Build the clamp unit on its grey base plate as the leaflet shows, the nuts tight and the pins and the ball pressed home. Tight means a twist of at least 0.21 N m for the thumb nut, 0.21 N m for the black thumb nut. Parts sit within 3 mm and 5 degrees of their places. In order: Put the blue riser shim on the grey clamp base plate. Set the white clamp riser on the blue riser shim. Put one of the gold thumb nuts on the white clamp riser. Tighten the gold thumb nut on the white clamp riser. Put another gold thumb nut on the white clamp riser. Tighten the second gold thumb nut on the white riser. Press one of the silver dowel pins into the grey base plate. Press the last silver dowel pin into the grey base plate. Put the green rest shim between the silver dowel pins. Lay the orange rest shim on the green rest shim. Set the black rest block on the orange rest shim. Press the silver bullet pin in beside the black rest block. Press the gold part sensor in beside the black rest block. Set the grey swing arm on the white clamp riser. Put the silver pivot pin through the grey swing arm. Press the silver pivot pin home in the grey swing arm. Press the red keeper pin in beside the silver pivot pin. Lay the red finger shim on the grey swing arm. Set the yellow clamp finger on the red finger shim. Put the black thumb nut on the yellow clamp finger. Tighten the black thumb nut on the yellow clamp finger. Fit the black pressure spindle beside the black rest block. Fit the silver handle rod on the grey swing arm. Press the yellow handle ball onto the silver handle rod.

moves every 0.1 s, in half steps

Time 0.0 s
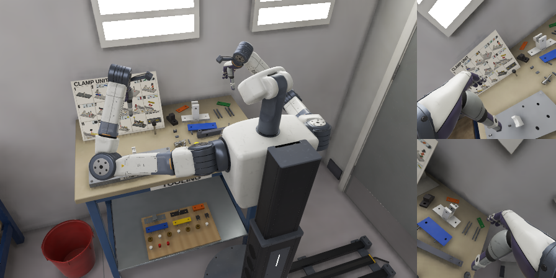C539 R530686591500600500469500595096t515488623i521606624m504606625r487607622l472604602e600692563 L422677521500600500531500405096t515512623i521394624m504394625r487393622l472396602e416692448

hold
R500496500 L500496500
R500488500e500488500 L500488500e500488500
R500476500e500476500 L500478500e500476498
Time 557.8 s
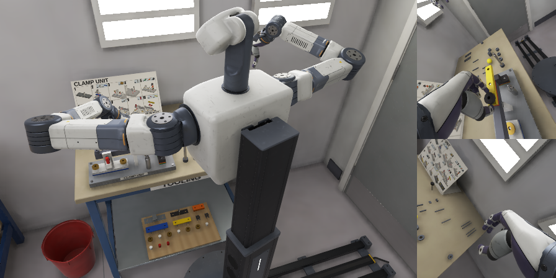C539 R552657584500600501432500573036t515521624i524572625m506572625r490540566l478539559e639630528 L425712509501600500416501446018t515476624i516430626m507456572r490459565l479460559e389638424

Lt502486498i501514498
Lt501485497i502515497
Lt497486497
hold
Lt496486497i504514496
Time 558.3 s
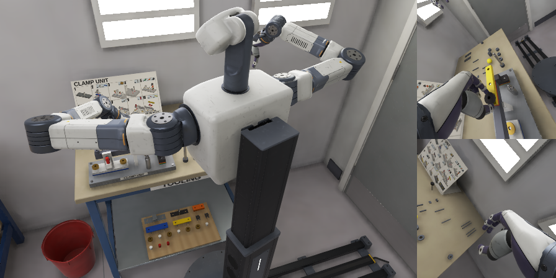C539 R552657584500600501432500573036t515521624i524572625m506572625r490540566l478539559e639630528 L425712509501600500416501446013t514473625i515434626m507456572r490459565l479460559e389638424

Lt496485497i505514496
Lt496484497i506515496
Lt497485498i504515496
Lt499485498i503516496
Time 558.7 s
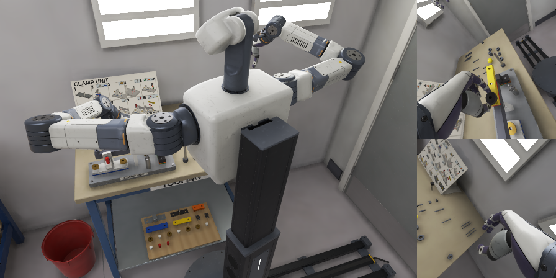C539 R552657585500600501432500573036t515521624i524572625m506572625r490540566l478539559e639630528 L425712510501600500416501446007t507468624i523436626m507456572r490459565l479460559e389638424

Lt500485498i501516496
Li499516496
Lt501500501i500509497
Lt495508502i503502499
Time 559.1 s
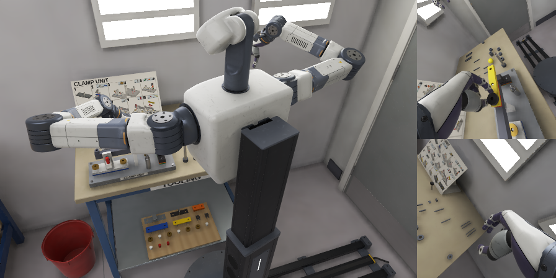C539 R553657585500600501432500573036t515521624i524572625m506572625r490540566l478539559e639630528 L426712511501600501416501445000t504457623i528439626m507456572r490459565l479460559e389638424

Lt491511501i505498499
Lt496511501i502496500
Lt505510500i496493500
Lt512510500i488492500
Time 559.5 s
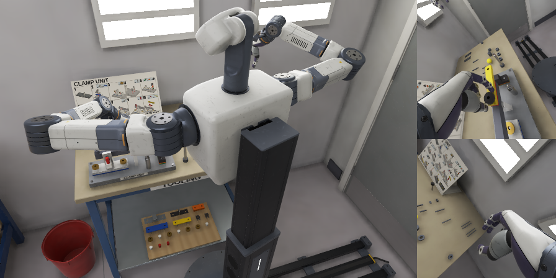C539 R552657584500600501431500573036t515521624i524572625m506572625r490540566l478539559e639630528 L425712509501600500416501446009t498470625i531435626m507456572r490459565l479460559e389638424

Lt515508500i485494500
Lt498499500i501501500
Lt502500500i499500500m500500501
Lt506502499i495499499m499501502r500501501
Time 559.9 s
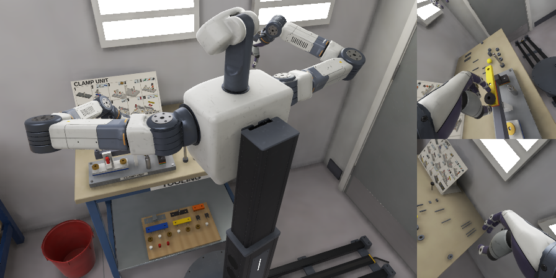C539 R552657584500600501432500573036t515521624i524572625m506572625r490540566l478539559e639630528 L425712509501600500416501446016t506474625i523431626m507456573r490459565l479460559e389638424

hold
hold
L500500500500494500500t502502500i499498500
L500500500500490500500
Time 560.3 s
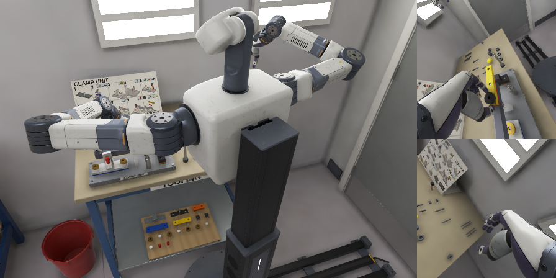C539 R552657584500600501432500573036t515521624i524572625m506572625r490540566l478539559e639630528 L425712510501600500417501445020t515478624i515429625m506457574r490460566l479460559e389638423

L500500498500482500500
L500500500500478498500
L500500500498474496500
L500502500498474498500
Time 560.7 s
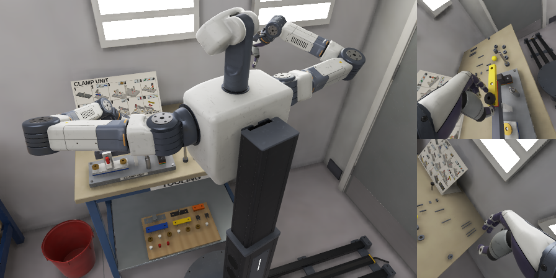C539 R552657584500600501432500573036t515521624i524572625m506572625r490540566l478539559e639630528 L425712509503600500426502433021t515478624i515428625m506457574r490460566l479460559e389637421

L500502500498474498500
L500500500500474498500
L500500500500472496500e499484490
L500500500498472498500
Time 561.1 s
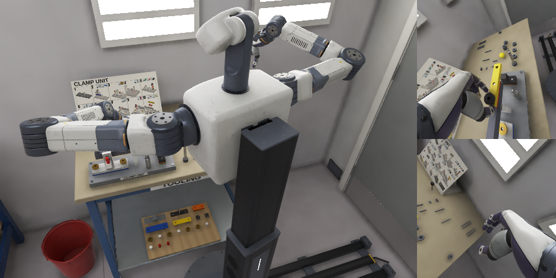C539 R552657584500600501432500573036t515521624i524572625m506572625r490540566l478539559e639630528 L425713509504600500440503420021t515478624i515428625m506457574r490460566l479460559e389635418

L500500500498474498500
L500500500498474498500
L500502500498474498500
L500500500498472498500
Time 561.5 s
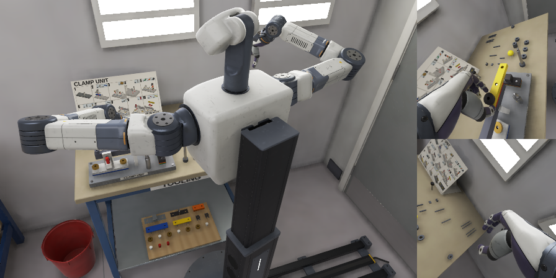C539 R552657584500600501432500573036t515521624i524572625m506572625r490540566l478539559e639630528 L425713509506600500456502410021t515478624i515428625m506457574r490460566l479460559e389633417

L500500500498472498500
L500500500498474498500
L500502498498478498500
L500500500498482498500
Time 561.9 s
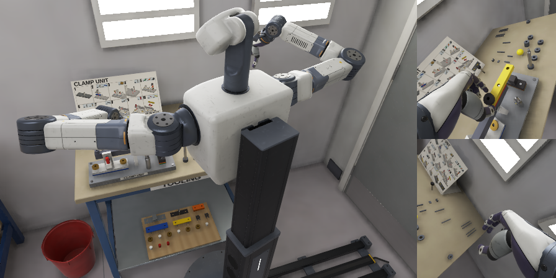C539 R552657584500600501432500573036t515521624i524572625m506572625r490540566l478539559e639630528 L426713509508600500471502404021t515478624i515428625m506457574r490460566l479460559e389632416

L500500500498486498500
hold
L500500500500496500500
L500500500
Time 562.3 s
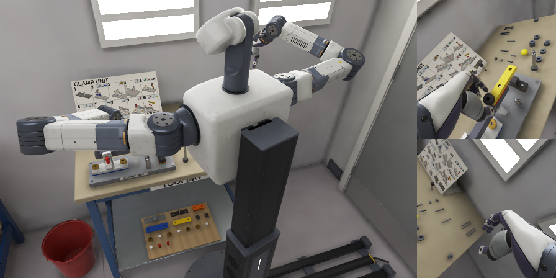C539 R552657584500600501432500573036t515521624i524572625m506572625r490540566l478539559e639630528 L426713509509600500479501402021t515478624i515428625m506457574r490460566l479460559e389632416

hold
hold
Lt500495500i500503500
hold
Lt500495500i500503500
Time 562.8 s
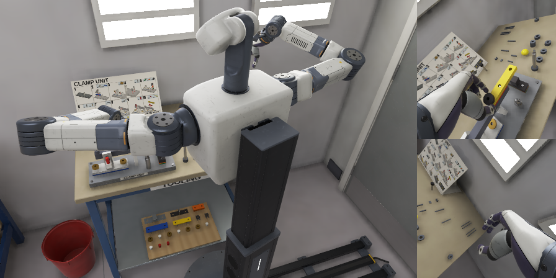C539 R552657584500600501432500573036t515521624i524572625m506572625r490540566l478539559e639630528 L426713509509600500480501402017t515475624i516430625m506457574r490460566l479460559e389633415

Lt500501500i500503500
Li499503500
Li499504500
Li500504500
Li500504500
Li500505500
Lt500493499i500506499
Lt501479494i503519493m500500498r500500498l500500498
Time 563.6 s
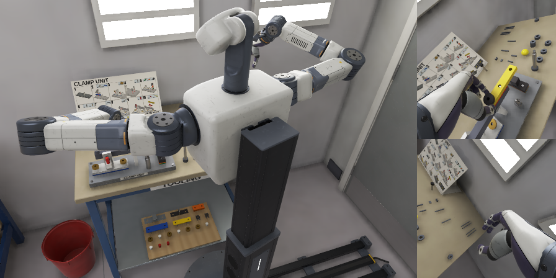C539 R552657584500600501432500573036t515521624i524572625m506572625r490540566l478539559e639630528 L426713509509600500479501402014t515475624i515436626m506457574r490460566l479460559e389632415

Lt503469489i505528487m500500497r500500497
Lt503470489i506528487m500500497l501500497
Lt503468488i505531486m500500497r500500497
Lt503465486i506533484m500500497r500500497l501499498
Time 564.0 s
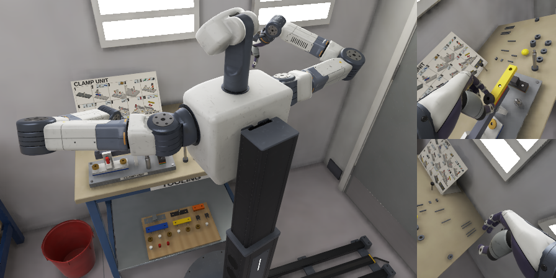C539 R552657584500600501432500573036t515521624i524572625m506572625r490540566l478539559e639630528 L425713509509600500480501402012t516473624i515437625m506457570r490460562l479460556e389633415

Lm500500497l500500498
L500500500500506500500m500500497r500500497l500500498
L500498498502518502500m500500497l500500498
L502498498504526504500
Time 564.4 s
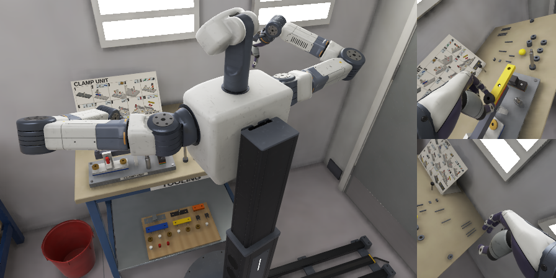C539 R552657584500600501432500573036t515521624i524572625m506572625r490540566l478539559e639630528 L425713509508600500472502404011t517473624i515436625m506457566r490460559l479460553e389632416

L502500498504528504500t502466486m500500497r500499498l500499498
L502500500502526504500
L504498498502526504500t499466486m500499498r500499498
L504498498502528504500e501498510
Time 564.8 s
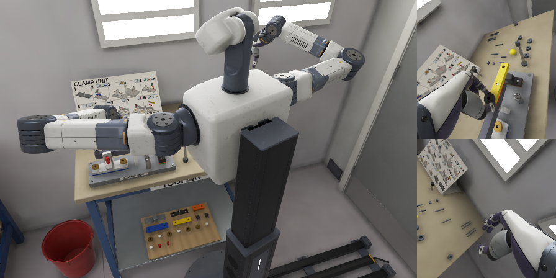C539 R552657584500600501432500573036t515521624i524572625m506572625r490540566l478539559e639630528 L425713509504600500455502411012t520473624i515436625m506456564r490459557l478459552e389632417

L504500498504528504500
L504500498504528504500t497466485m500499499r500499499l500499499
L504498496504528504500
L504498498502522504500
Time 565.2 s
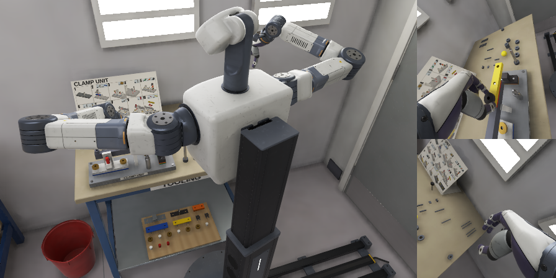C539 R552657584500600501432500573036t515521624i524572625m506572625r490540566l478539559e639630527 L425713509502600502441502419012t520472624i515436625m506455563r490458556l478458551e388633418

L504500498502512502500t496467486r500498499
hold
L502498498500502500500
hold
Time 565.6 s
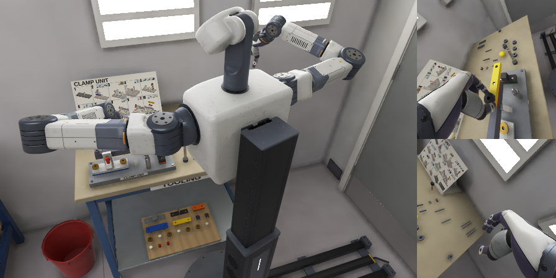C539 R552657584500600501432500573036t515521624i524572625m506572625r490540566l478539559e639630527 L425713509501600502437502422012t520472624i515436625m506455562r490457555l478458551e389634418

hold
L502500498500510502500t495466486i507534483
L502500498502520502500
L502500498504524502500
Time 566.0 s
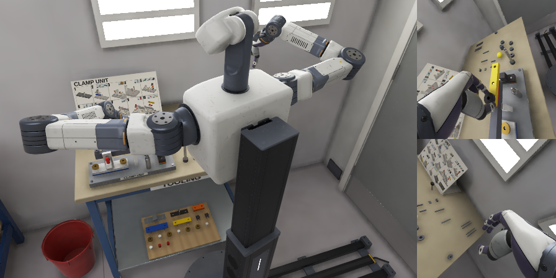C539 R552657584500600501432500573036t515521624i524572625m506572625r490540566l478539559e639630527 L425713509500600503431502427012t520472624i515436625m506455562r490457555l478458551e389634419

L502500498504522502500t494466486
L502498498502516502500
hold
L502500498
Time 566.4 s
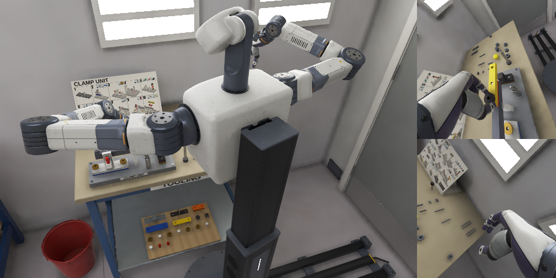C539 R552657585500600501432500573036t515521624i524572625m506572625r490540566l478539559e639630527 L425713509499600504426502433012t520472624i515436625m506455562r490457555l478458551e389635420

Lt493467486i507535483
hold
Lt495482495i503519494
L500500500t501500500i500501500
L500500500500500500500t500502500i500498500
L500500500t500504500i500496500
L500496500t497508500i500491500m500500502r500501502l500501501
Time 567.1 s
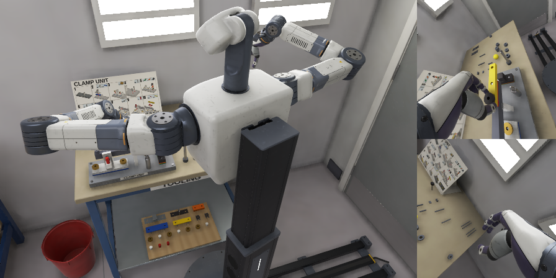C539 R552657584500600501432500573036t515521624i524572625m506572625r490540566l478539559e639630527 L426713509499600504426502433017t521475624i515433626m506455562r490457555l478458551e389635420

L498488500t495508500i500491500m500502507r500504504l501503503
L498480500t496504500i500495500m500502507r500501505l500501504
L500474500m500501507r500501503l500501503
L500474500m500500505r500500506l501501505
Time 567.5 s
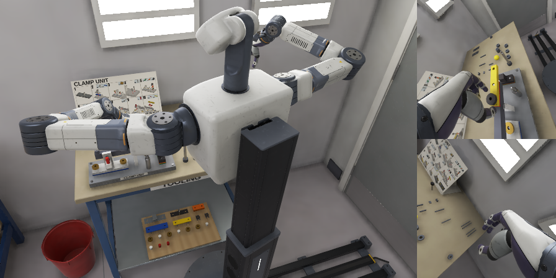C539 R552657584500600501432500573036t515521624i524572625m506572625r490540566l478539559e639630527 L425709509499600504426502433026t516482624i515425626m506457570r490459560l478460555e389634419

L500480500t499499500e498488498
L500490500m500500502r500501504l501500504e500492502
Le500496502
hold
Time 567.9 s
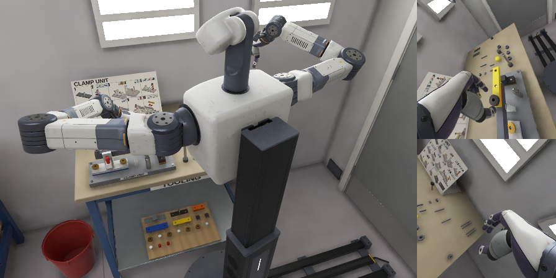C539 R552657584500600501432500573036t515521624i524572625m506572625r490540566l478539559e639630528 L425707509499600504426502433025t515481624i515425626m506457574r490460566l479461559e389633418

Lm500499501
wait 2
Lt500503501i501496501m500500504
Lt499513501i501486501m499496521
Lt500523501i503480501m498474543
